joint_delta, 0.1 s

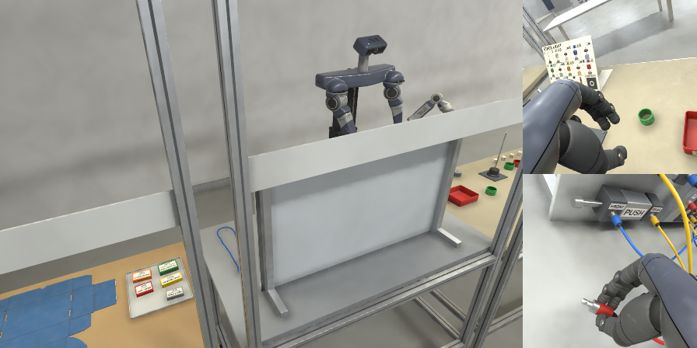R joints -26 35 4 64 -37 -80 74, 600 -90 915, 10 7 -99, 66 -75 2, 9, tips 15 34 124, 23 57 126, 7 58 125, -10 41 58, -21 40 52. L joints 43 22 8 120 20 -95 -1, 412 454 1102, 32 -8 -94, -78 -60 -21, 27, tips 15 -26 124, 23 -68 125, 6 -68 126, -10 -41 66, -22 -39 60. Torso joints 691. Base. Camera 1747 -1382 1917, -82 33 -48, 40 92 -5

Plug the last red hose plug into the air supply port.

R508532513534508442481491t503525490i498486495m498490495r500501498l500500500
